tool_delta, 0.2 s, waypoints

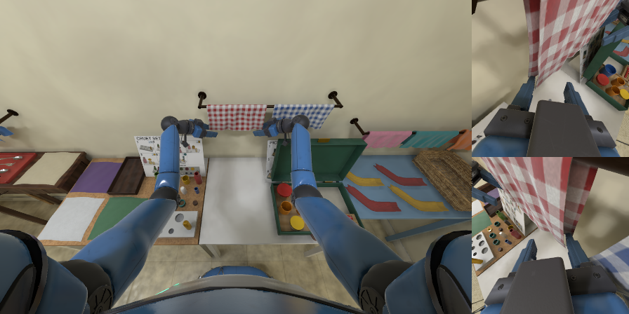R 124 566 636, -68 57 47, 57 0 82, 60. L -129 569 630, 67 57 47, 57 0 -82, 60. Base. Head 0 50. Camera 961, 0 78 62, 100 0 0

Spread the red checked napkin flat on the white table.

R502499503 L501501503500500500500 B500500500 E499500
